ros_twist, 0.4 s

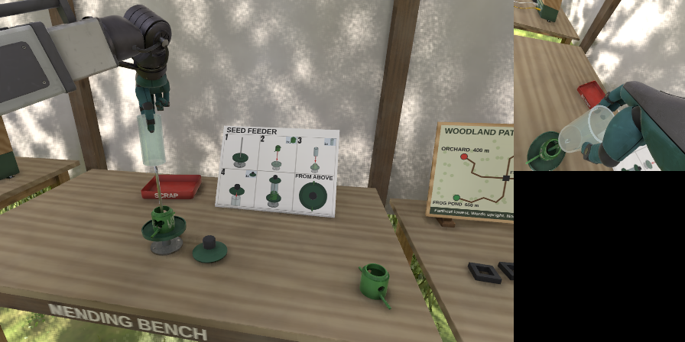R 493 -367 356, 0 1 -100, 99 17 0, 49, tips 15 13 122, 24 77 123, 6 76 124, -8 28 67, -17 30 58. Base. Camera -261 -473 507, 91 -20 -36, -21 -98 -1

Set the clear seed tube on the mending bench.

twist: {linear: {x: 0.071, y: -0.074, z: -0.009}, angular: {x: 0.00, y: 0.00, z: 0.00}}
gripper: {position: 0.034}
thumb: {thumb_x: 0.000, thumb_y: 0.000, thumb_z: 0.000}
index: {index_x: 0.000, index_y: 0.000, index_z: 0.000}
middle: {middle_x: 0.000, middle_y: 0.000, middle_z: 0.000}
ring: {ring_x: 0.000, ring_y: 0.001, ring_z: -0.004}
little: {little_x: -0.001, little_y: 0.000, little_z: -0.002}
cmd_vel: {linear: {x: 0.000, y: 0.000}, angular: {z: 0.000}}
